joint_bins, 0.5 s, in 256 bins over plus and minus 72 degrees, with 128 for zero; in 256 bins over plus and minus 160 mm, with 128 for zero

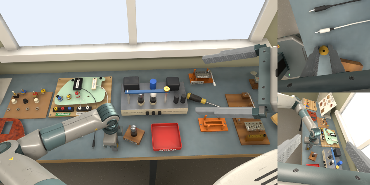R joints 88 26 -31 144 -91 87 33, 382 13 544, 33 80 -49, 94 -22 27, 128. L joints 52 56 -74 122 -116 87 150, 468 294 15, 0 0 -100, 100 -5 0, 26. Torso joints 795. Base. Camera 39 162 957, 61 2 -79, 0 -100 -3

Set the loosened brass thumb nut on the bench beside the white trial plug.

120 126 113 113 126 134 137 203 128 128 128 128 129 128 128 87 128 128 128 128
